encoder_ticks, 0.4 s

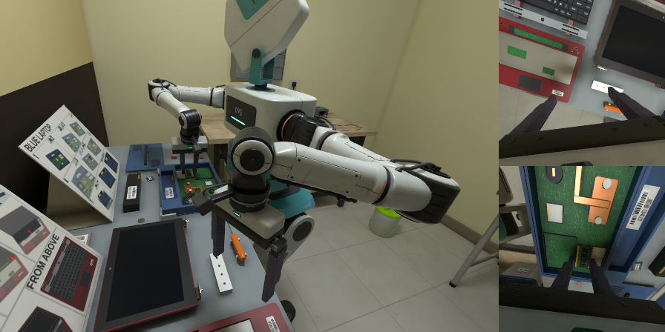R joints 93 33 -100 134 -87 100 -159, 268 -182 33, -6 -32 -95, 99 -17 0, 38. L joints 102 87 -89 118 -83 101 -132, 347 412 117, 0 0 -100, 28 -96 0, 128. Torso joints 284. Base. Camera 526 684 512, -49 -75 -45, -86 50 9
3105,2427,912,3575,1055,3188,239,38,3203,3034,1039,3388,1099,3199,548,128,284,0,0,2048

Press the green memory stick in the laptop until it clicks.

3116,2430,925,3576,1075,3196,237,38,3203,3034,1039,3388,1100,3200,548,128,283,0,0,2048
